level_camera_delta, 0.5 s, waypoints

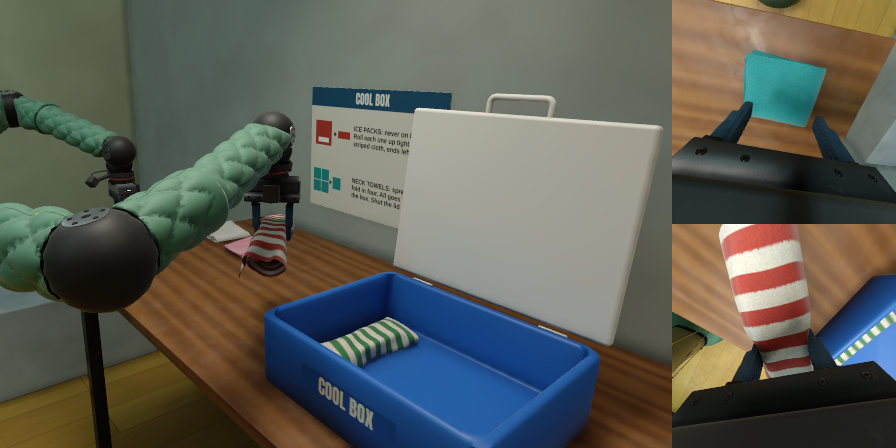R -122 309 1007, 0 100 1, 100 0 2, 53. L -601 412 1407, 0 100 0, -62 0 78, 84. Camera 525, 1 27 96, 100 -3 0

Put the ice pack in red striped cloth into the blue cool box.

R589495437499530500490 L500500500
